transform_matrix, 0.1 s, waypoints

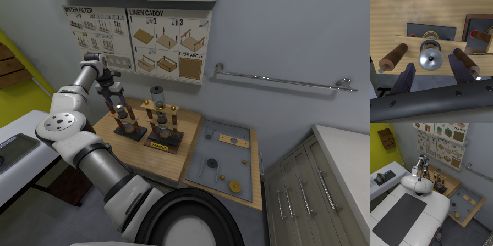R 764 414 242, 0 -1 -100, 1 -100 1, 66. Base. Head 4 47. Camera 250 6 669, 68 5 -73, 7 -100 0
matrix: 1.000 0.010 0.002 0.764 0.010 -1.000 -0.008 0.414 0.002 0.008 -1.000 0.242; gripper: 0.066
base: 0.000 0.000 0.000
head: 0.071 0.820

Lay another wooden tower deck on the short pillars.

matrix: 0.996 -0.084 0.003 0.774 -0.084 -0.996 -0.007 0.383 0.003 0.007 -1.000 0.348; gripper: 0.077
base: 0.000 -0.001 0.000
head: 0.055 0.808
